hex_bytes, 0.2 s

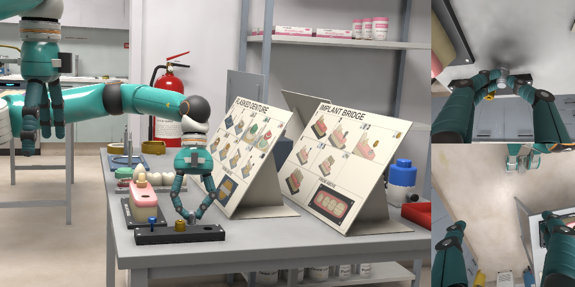R -265 142 762, 0 100 0, -8 0 100, 126, tips 0 -75 146, 12 74 147, -12 74 147. L -36 356 1067, 2 95 -30, 100 0 8, 10, tips 0 14 145, 12 -12 146, -12 -14 146. Base. Camera 398, 1 18 98, 100 -5 0

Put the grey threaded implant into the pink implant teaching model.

80080080080080080000080080080080080080080080080085981170A7F1AE97D7FFF800800800800800800800800800800800800
